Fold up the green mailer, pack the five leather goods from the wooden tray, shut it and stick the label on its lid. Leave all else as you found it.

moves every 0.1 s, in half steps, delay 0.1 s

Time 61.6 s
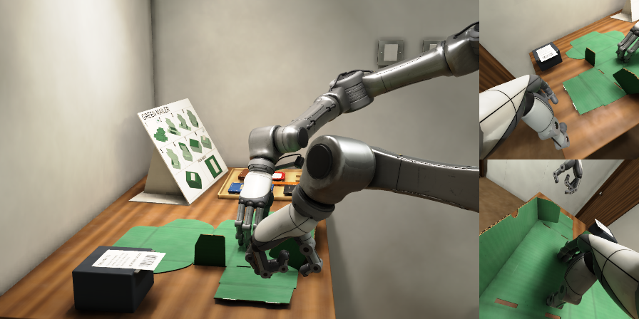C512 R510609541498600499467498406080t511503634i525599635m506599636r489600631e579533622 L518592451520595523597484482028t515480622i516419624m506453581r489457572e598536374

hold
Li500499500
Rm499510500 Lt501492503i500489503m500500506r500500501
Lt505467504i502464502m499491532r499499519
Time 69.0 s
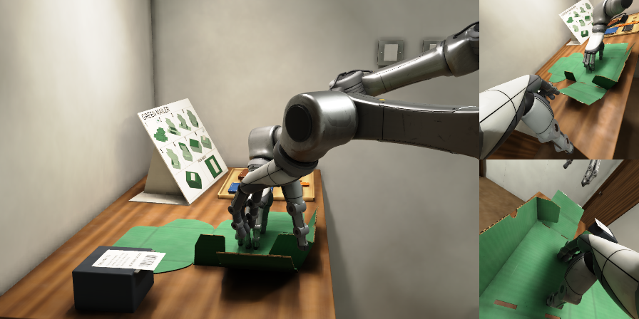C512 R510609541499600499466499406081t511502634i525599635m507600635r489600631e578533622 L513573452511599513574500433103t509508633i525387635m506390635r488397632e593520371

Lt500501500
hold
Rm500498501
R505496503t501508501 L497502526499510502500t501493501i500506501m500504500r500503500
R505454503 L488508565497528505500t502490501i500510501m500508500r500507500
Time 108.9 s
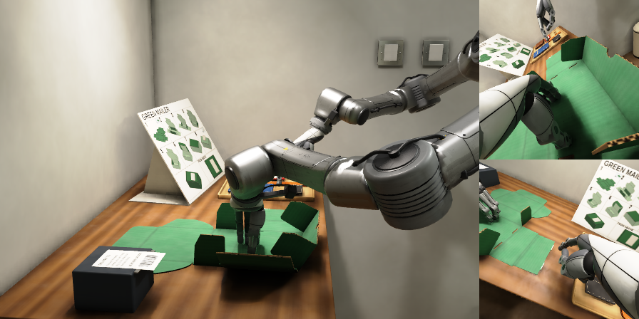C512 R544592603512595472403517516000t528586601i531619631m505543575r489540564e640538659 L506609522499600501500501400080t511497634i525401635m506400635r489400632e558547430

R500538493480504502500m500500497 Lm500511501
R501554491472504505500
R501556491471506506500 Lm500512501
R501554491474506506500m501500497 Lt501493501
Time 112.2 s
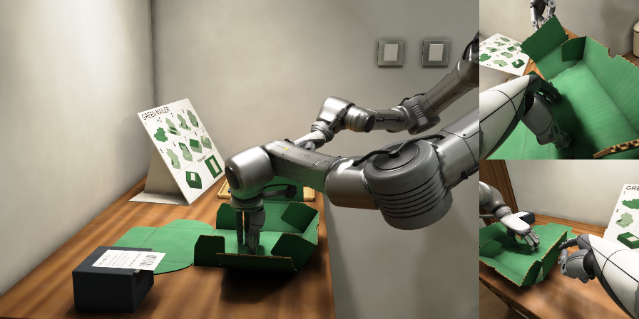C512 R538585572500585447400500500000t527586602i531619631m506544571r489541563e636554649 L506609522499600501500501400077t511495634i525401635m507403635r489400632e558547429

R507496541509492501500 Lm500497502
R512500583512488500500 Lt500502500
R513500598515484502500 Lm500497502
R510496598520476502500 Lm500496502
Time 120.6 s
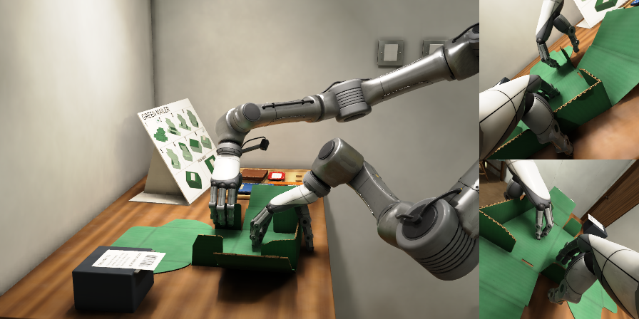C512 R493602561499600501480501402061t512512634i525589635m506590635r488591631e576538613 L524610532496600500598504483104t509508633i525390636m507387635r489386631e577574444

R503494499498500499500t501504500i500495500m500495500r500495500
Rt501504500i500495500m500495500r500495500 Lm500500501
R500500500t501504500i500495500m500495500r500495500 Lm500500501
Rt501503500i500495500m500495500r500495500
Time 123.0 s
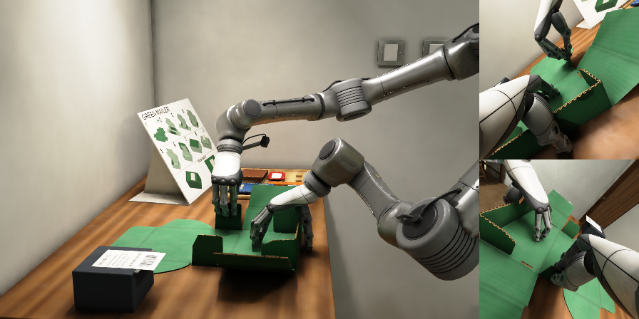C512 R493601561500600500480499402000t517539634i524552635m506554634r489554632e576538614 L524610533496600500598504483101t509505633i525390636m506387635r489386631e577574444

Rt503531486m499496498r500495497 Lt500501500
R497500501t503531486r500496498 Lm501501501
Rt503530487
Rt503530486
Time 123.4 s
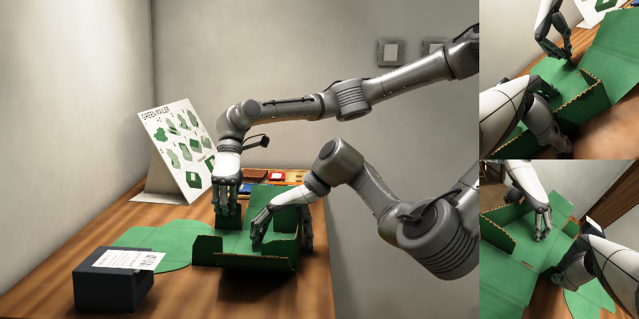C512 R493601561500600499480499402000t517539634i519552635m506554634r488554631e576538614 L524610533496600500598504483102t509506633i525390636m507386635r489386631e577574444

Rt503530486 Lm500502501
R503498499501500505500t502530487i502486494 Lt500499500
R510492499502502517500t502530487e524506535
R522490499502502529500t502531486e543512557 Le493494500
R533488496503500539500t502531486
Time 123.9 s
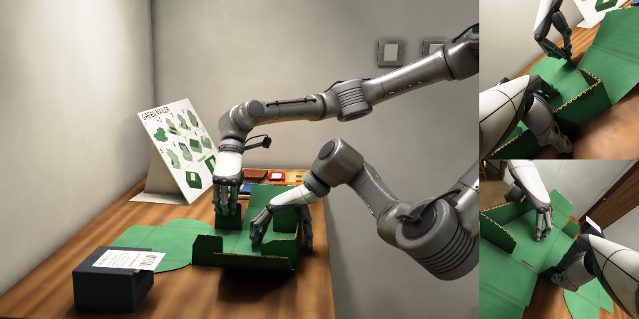C512 R493601561495600500480499402000t517539634i519552634m506554634r488554631e579538618 L524610533496600500598504483102t509506633i525390636m507387635r489386631e577574444

R539490492504500546500t501531486
R544494491504498553500t501531486m501497499 Lm500502502
R547500490505498556500t501531486i502486493
R548506488505498556500t501531486 Lm499501502
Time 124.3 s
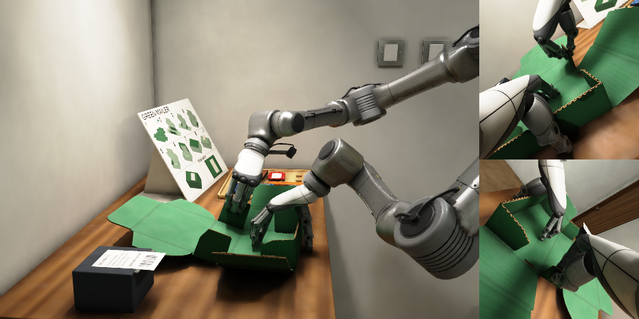C512 R499599561462593503481496402000t517539634i519552635m506554634r488553631e593545631 L524610533496600500598504483101t509506633i525390636m507388635r489386631e576573444

R546512488502496552500t501531486
R544518488504496546500t500531486i501487494m499497498
R538524490502496533500t500531486i501488494
R531528490t500532486i501486494 Lm499500501
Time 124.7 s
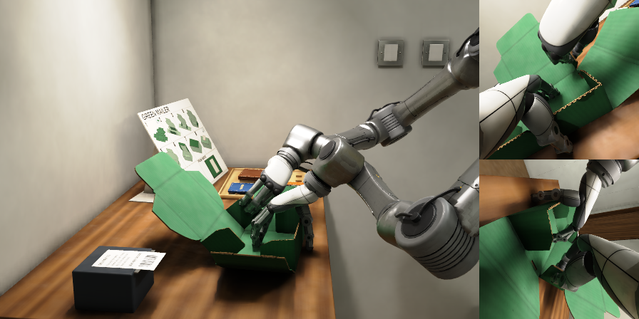C512 R506600559430572505486492401000t517539634i519552635m507553634r488553631e613561634 L524610533496600501598504482101t509506633i525390636m507388635r489386631e576573443

R524528495498498503500t500531486i501486494m500498499
R515524497t499530486i496495498
R508520498498500496500t500530486i495497498 Lm499500502
Rt500530486i495495497m500497499
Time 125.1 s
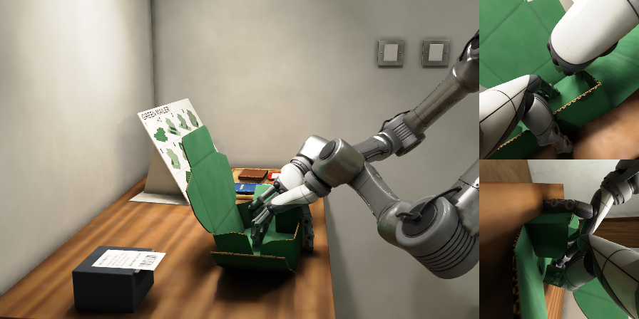C512 R511603558424565503489491401000t517540634i529553635m506554634r488554631e620566633 L524610533496600501598504482101t509506633i525390636m507388635r489386631e576573444

Rt499527488i496488495m500495498r501493497
Rt499526488i496486494m500493497
Rt499525489 Lm498499501
Rt499526488
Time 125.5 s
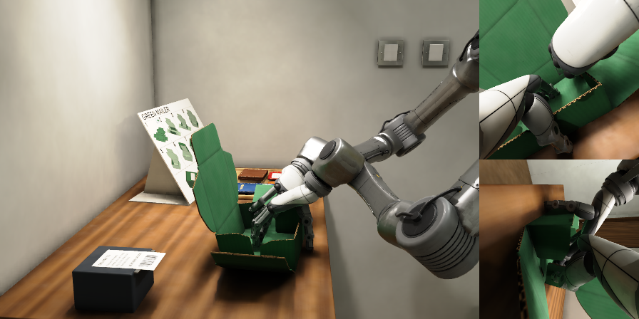C512 R511603558425566502489490401000t517542633i527556636m507556635r488556632e620566633 L524610533496600501598504482101t509506633i525390636m507388635r489386631e576573444

Rt499526488
Rt499526488
Rt499526488r500492496
Rt499526488 Lm498498501
Rt499526488
Rt499526489
Rt499526489
Rt499526488
Rt499526488 Lm499498501
Rt499526488
Rt499526488
Rt499526488
Rt499526488 Lm499497501
Rt499526488
Rt499526488
Rt499526488r501492496
Rt499526488m499494497
Rt498526488
Rt498526489m499495498
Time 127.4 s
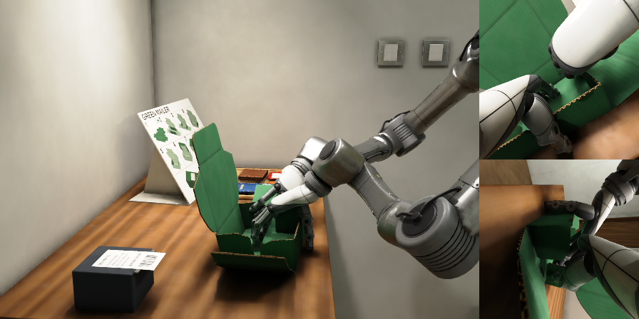C512 R511603558425566502489490401000t517542633i526555636m506556635r488556631e620566633 L524610533496600501598504482101t509506633i525390636m507388635r489386631e576573444

Rt498526489i495486494
Rt498526489
Rt498526489i496485494
Rt498526489i497484493 Lm498496501
Rt498526489
Rt498526488
Rt498526488i501482492
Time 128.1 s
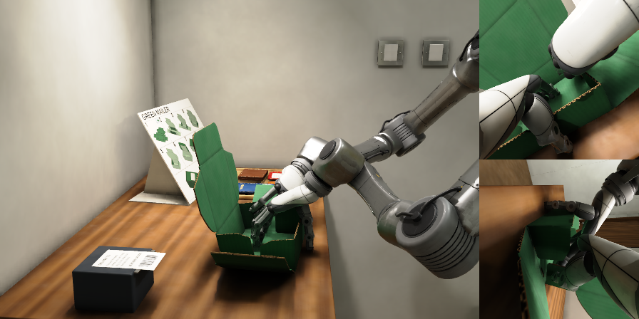C512 R511603558425566502489490401000t517542634i520555636m506556635r488556631e620566633 L524610533496600501598504482101t509506633i525390636m506388635r489386631e576573444

Rt498526488i501481491
Rt497526488i500482492
Rt497526488i498485493
Rt497527488i497489495r501493496 Lm499496501
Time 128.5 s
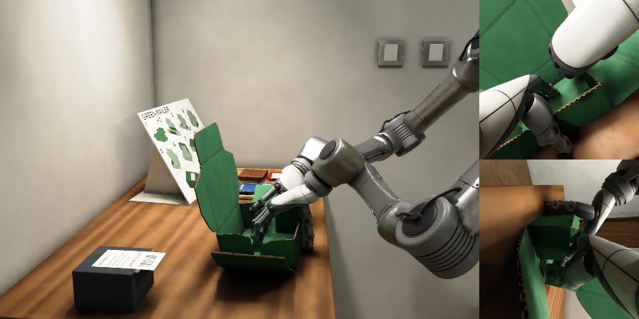C512 R511603558425566502489490401000t517541634i526554635m506555635r488555631e620566633 L524610533496600501598504482101t509506633i525390636m506388635r489386631e576573444

Rt497527488m500496498
Rt497526488i498485494
Rt497526488i496488495r500494497
Rt497526488i497487494 Lm499496500
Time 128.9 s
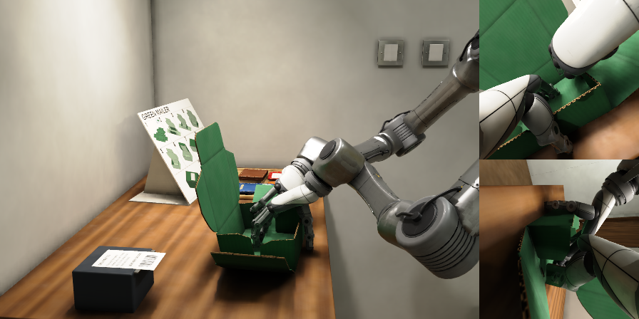C512 R511604558425566502489490401000t517542633i525555636m506556635r489556631e620566633 L524609533496600501598504482101t509506633i525390636m506388636r489386631e576573444

Rt497526489i498485493
R502508501t497526489i498486494
R507514500500504500500t497525489i498485494
R514520499498508499500t496526489 Lm499496501
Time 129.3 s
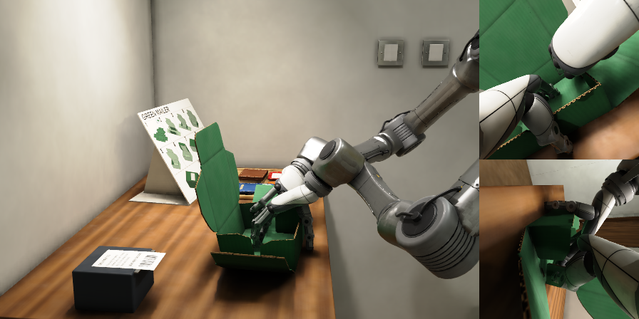C512 R512604558425566502489490401000t517542633i523555636m506556635r489556631e620566633 L524610533496600501598504482101t509506633i525390636m506387635r489386631e576573444

R514524499499506497500t496526488i497488495
R510524499t497527488i496489495r500494497
R505522499t497527488i496490496
R504524500t497527488i496489495r500495497
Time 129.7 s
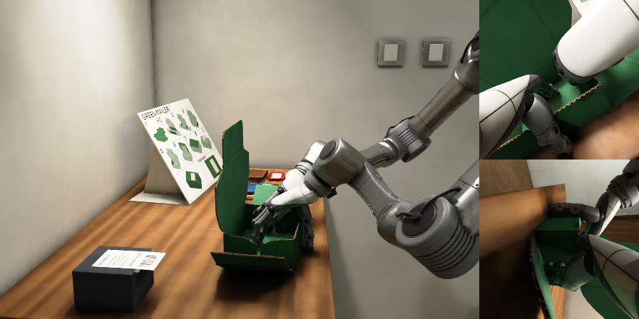C512 R513606558425566504486490401000t517541634i526554636m506556635r489556630e624570630 L524610533496600501598504482101t509506633i525390636m507387635r489386631e576573444

R503526502t497526488i497487494
R503528502t503527488i496483492m499493496r500498500
Rt503527488r500499500
Rt503527488
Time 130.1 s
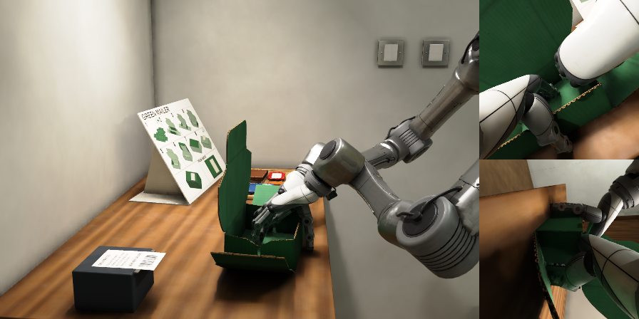C512 R514607558424565504486490401000t517542633i525555636m506556635r489557630e624570630 L524610533496600500598504482101t509506633i525390636m507387635r489386631e576573444

Rt503527488r500497499
Rt503527488
R504526500500502496500t503527488
Rt503527488
Rt503527488
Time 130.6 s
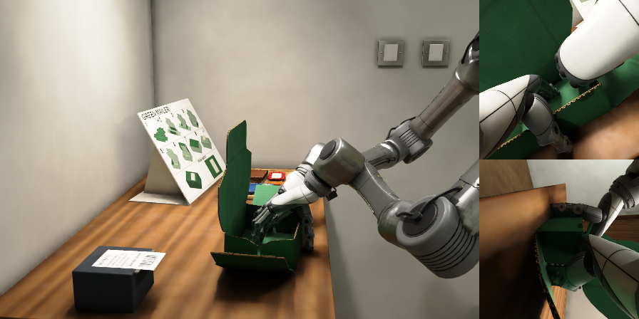C512 R514607558424565504486490402000t517542633i524554636m505556634r489557631e624571630 L524610533496600500598504482101t509506633i525390636m507387635r489386631e576573444

Rt503527488
Rt503527488
Rt503527488
Rt503527488
Rt503527488 Lm498496500
Rt503527488
Rt503527488
Rt503527488
Rt503527488
Rt503527488 Lm499496501
Rt503527488
Rt503527488
Rt503527488
Rt503527488 Lm499497501
Rt503527488
Rt503527488
Rt503527488
Rt503527488
Rt503527488
Rt503527488
Rt503527488
Rt503527488
Rt503527488
Rt503527488
Rt503527488
Rt503527488
Rt503527488
Rt503527488
Rt503527488
Rt503527488
Rt503527488
Rt503527488
Rt503527488
Rt503527488
Rt503527488
Rt503527488
Rt503527488
Rt503527488
Rt503527488
Rt503527488
Rt503527488
Rt503527488
Rt503527488
Rt503527488
Rt503527488
Rt503527488
Rt503527488
Rt503527488
Rt503527488
Rt503527488
Rt503527488
Rt503527488
Rt503527488
Rt503527488
Rt503527488
Rt503527488 L498492496t500497502i500501500m500503501r500504500
Rt503527488 L498450496t500497501i500505500m500507500r500508500
Rt503527488 L498410499t500499500i500507499m500511499r500510500
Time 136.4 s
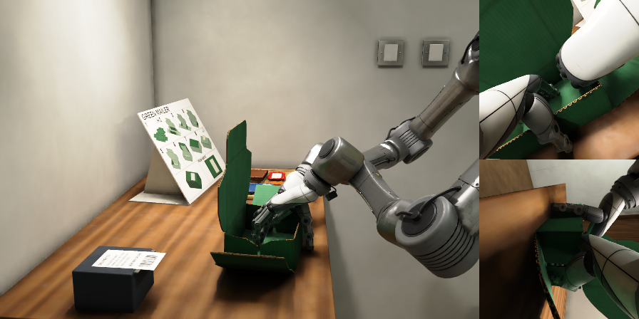C512 R514607558424565504486490402000t517542633i524554635m505556634r489557631e624571630 L524608532498600500598502482099t509506634i525393636m506388636r489389631e576573444

Rt503527488 L501394498t500502499i500505498m500510499r500510500e462466513
Rt503527488 L491396495500502507500i500503498m500510500r500510500e463464504
Rt503527488 L474404489503502523500i500504499m500510500r500510500e470466487
Rt503527488 L453416485507504536500t500501500i500507500m500510500r500510500e477470473
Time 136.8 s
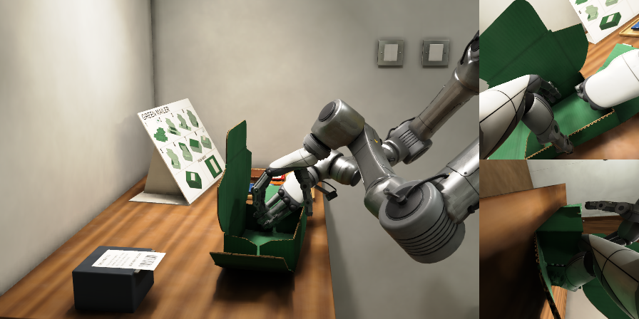C512 R514607558424565504486490402000t517542633i524554635m505556634r489557631e624571630 L522586532494600501598506482089t509506633i525400635m506402635r489403631e570567445

Rt503527488 L438428483508506542500i500510500m500510500r500511500e483474462
Rt503527488 L424452491507504536500i500510500m500511500r500511500e484476472
Rt503527488 L409476505504502521500i500510500m500511500r500511500e479472497
Rt503527488 L422492511502500508500i500510500m500511500r500505500e481478510
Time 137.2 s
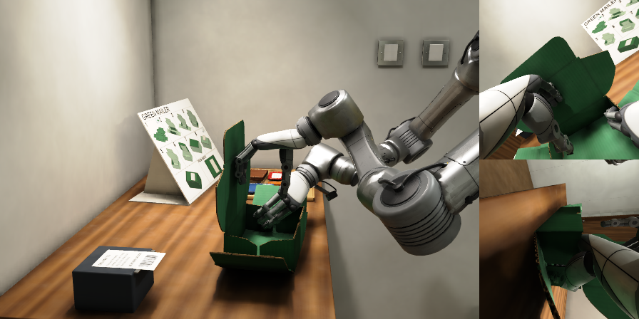C512 R514607557424565504485490402000t517542633i524554635m505556634r489557631e624571630 L507573530468595506593532480076t509507633i525412635m506417635r489417631e565561439

Rt503527488 L459496507502500504500i500511500m500503500r500505500e490490506
Rt503527488 L507500483i500505500m500501501r500504500e506504482
R503524502t503527488 L544504452i500504500e523516451
Rt503527488 L561506427500506500500t500482502i500507498m500503499e535518419
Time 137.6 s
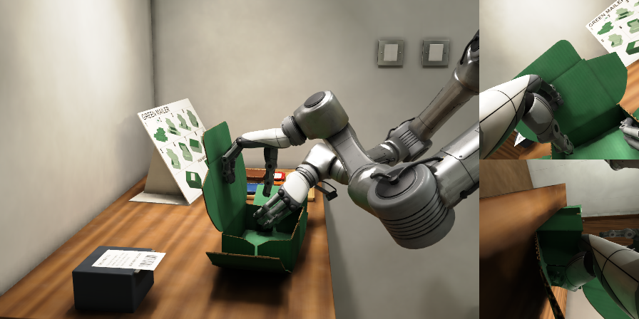C512 R514607557425566504485490402000t517542633i524555636m505556634r489557631e624571630 L502572529466594507592534480067t509507633i525423635m506426635r489424631e563558439

Rt503527488 L560506417498518499500t501464501i499516496m500508497e539504396
Rt503527488 L538504422498532496500t503452496i498521493m500512496e534480381
Rt503527488 L510500434498546496500t501463493i498517494m500508497e524450378
Rt503527488 L493496443498554496500t496524499i501486504m500491503e515426382
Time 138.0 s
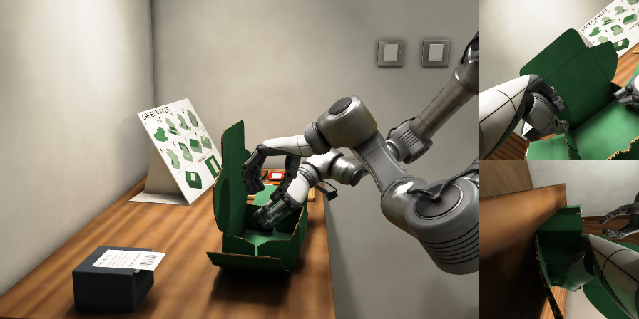C512 R514607557425566505485490402000t517542633i524555636m505556634r489557631e624571630 L512573513468594511587534464010t516466634i523443630m506436632r489425631e571559418

Rt503527488 L487494446498558496500t494533502i502480507
Rt503527488 L486494448498558496500t496524501
Rt503527488 L486494448498558496500t500501499
Rt503527488 L484492452499556497500t501493500
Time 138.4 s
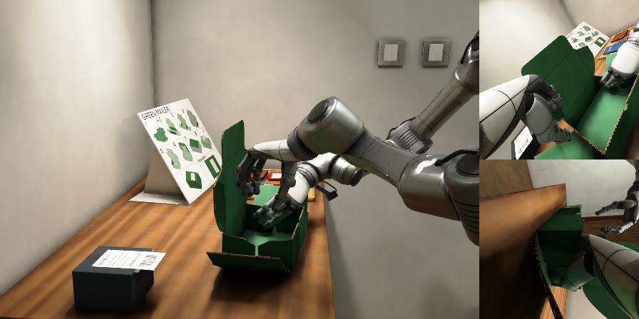C512 R514607557425566505485490402000t517542633i524555636m505556634r489557631e624571630 L510573502477595520565531431048t512490634i525426635m506425635r489425631e573541396

Rt503527488 L485492454500552496500t502491500
Rt503527488 L486492460499546495500t502491500
Rt503527488 L486492464499536497500t501493500
Rt503527488 L486492469498528499500t501494500e476408514
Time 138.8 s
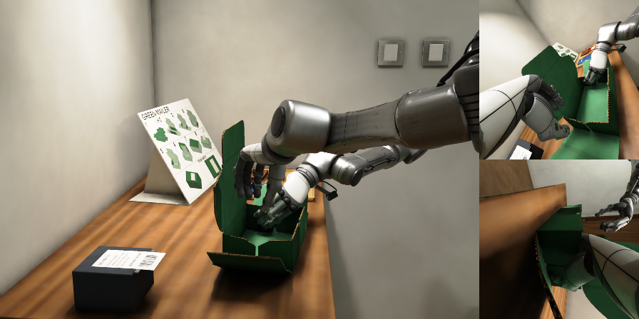C512 R514607557425566505485490402000t517542633i524555636m505556634r489557631e625571630 L507572493487596525536529411038t514480634i525425636m506425635r489425631e570512387

Rt503527488e502508492 L488494472497528498500i500502500m500501500e488468509
Rt503527488 L493494475498532496500t501482496i499510498m500505499
Rt503527488 L491494467498542496500t500499500i500499500m500499500
Rt503527488 L487498458498550496500t500502500m500498500
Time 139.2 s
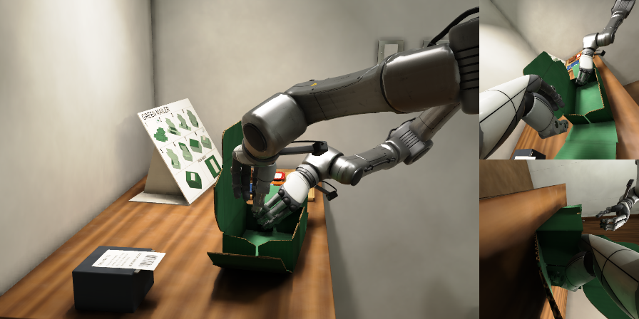C512 R514607557425566505485490402000t517542633i524555636m505556634r489557631e625571629 L505571486493596527516527405022t516467633i524431635m506428635r489425631e568503388

Rt503527488 L482512443506550494500t499507502
Rt503527488 L481532429516542493500
Rt503527488 L482554423526526494500e496572523
Rt503527488 L485566427532510493500e501572522
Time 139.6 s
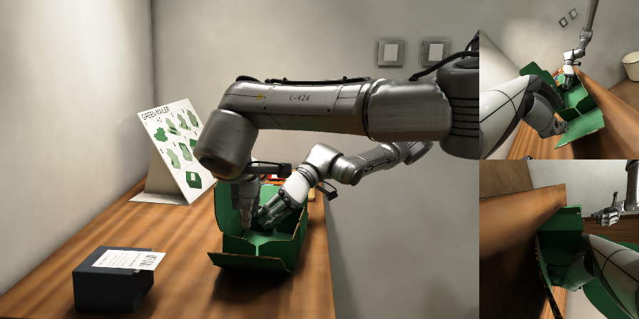C512 R514607557425566504485490402000t517542633i524555636m505556634r489557631e625571629 L502575473505594534485535407033t515474634i525425635m506425635r489425631e566515392

Rt503527488 L491546456522502494500
Rt503527488 L498518487
Rt503527488
Rt503527488 L502500504
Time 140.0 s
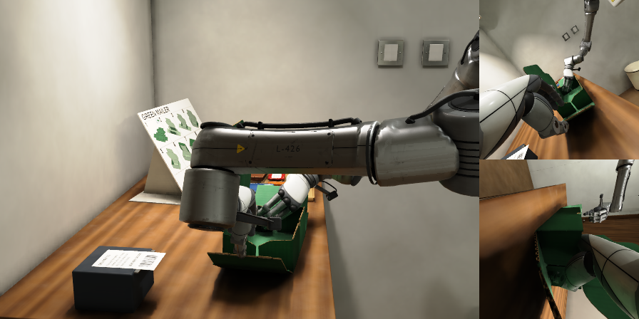C512 R514607557425566505485490402000t517542633i524555636m505556634r489557631e625571630 L500582465508588546485547413033t514474634i525425635m506425635r489425631e566525394

Rt503527488
Rt503527488
Rt503527488
Rt503527488 L500502504
Rt503527488
Rt503527488
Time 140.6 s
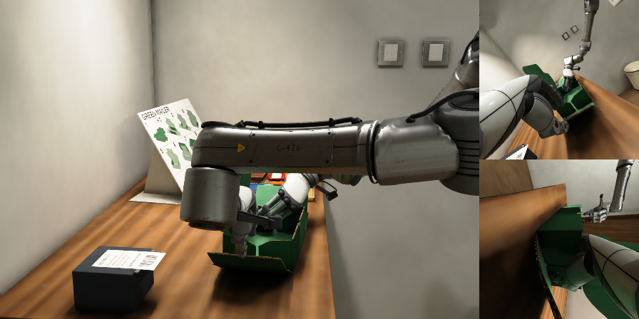C512 R514607557425566505485490402000t517542633i524555636m505556634r489557631e625571629 L500582466508588546485547413033t514474634i525425635m506425635r489425631e566525395

Rt503527488
Rt503527488
Rt503527488 L496512495503502499500
Rt503527488 L489536482508502498500
Rt503527488 L485554473513502498500
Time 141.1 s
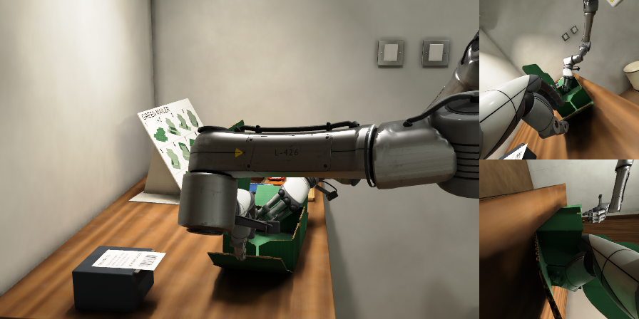C512 R514607557425566505485490402000t517542633i524555636m505556634r489557631e625571629 L500584465509588547484548414033t515474634i525425635m506425635r489425631e566526396

Rt503527488 L486562469513502498500
Rt503527488 L493548492518502497500
Rt503527488 L505526531526502494500
Rt503527488 L515500562529502494500e505550540
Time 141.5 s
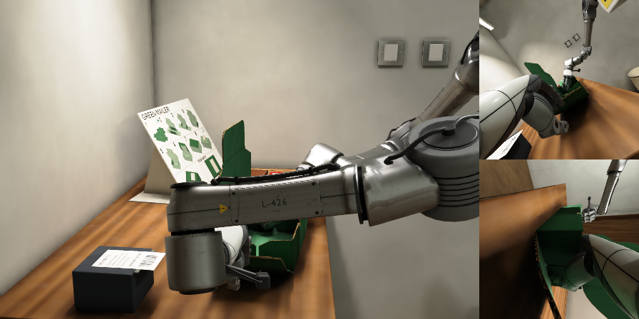C512 R514607557425566505485490402000t517542633i524555636m505556634r489557631e625571629 L497595462511580559484560422033t514474634i525425635m506425635r489425631e563535406

Rt503527488 L520472574524500495500e517546510
Rt503527488 L520462578519500495500m500499501e522534501
Rt503527488 L521466584516500496500e517540510
Rt503527488 L521480584516500496500
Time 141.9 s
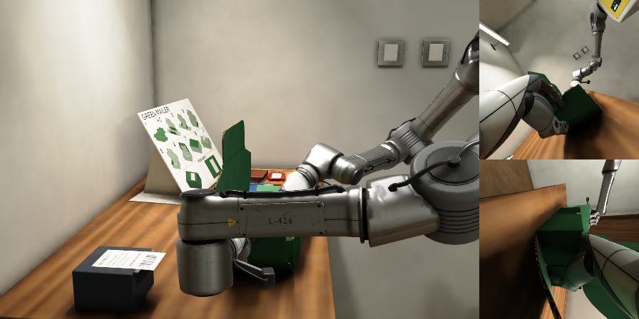C512 R514607557425566505485490402000t517542633i524555636m505556634r489557631e625571629 L501589477514568572486573433033t514474635i525425635m506424635r489425631e565544409

Rt503527488 L519488575515500497500
Rt503527488 L516496565513500498500
Rt503527488 L513506554511500497500
Rt503527488 L510510538508500498500
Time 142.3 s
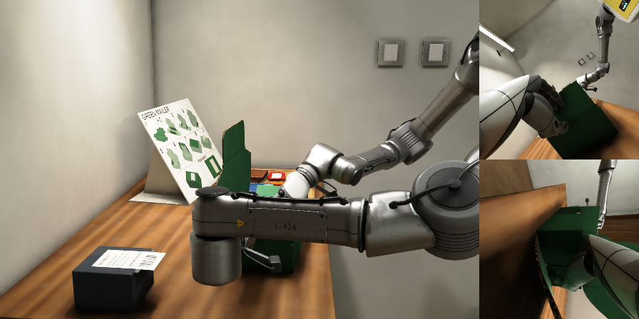C512 R514607557425566505485490402000t517542633i524555636m505556634r489557631e625571629 L505587492516560578488580441033t514474635i525425635m506425635r489425631e568552413

Rt503527488 L505506519
Rt503527488
Rt503527488
Rt503527488
Rt503527488 L502504508
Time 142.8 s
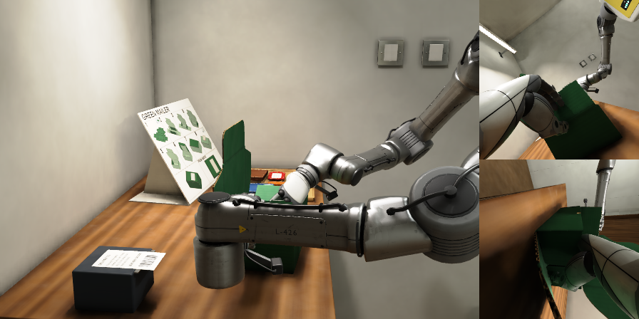C512 R514607557425566505485490402000t517542633i524555636m505556634r489557631e625571629 L506588496517558580488582444033t514474635i525425635m506425635r489425631e568554416

Rt503527488 L505514519497500501500
Rt503527488 L506522526489500503500
Rt503527488 L506522526478500506500i500501500e497488494
Rt503527488 L497518529468498507500e483472490
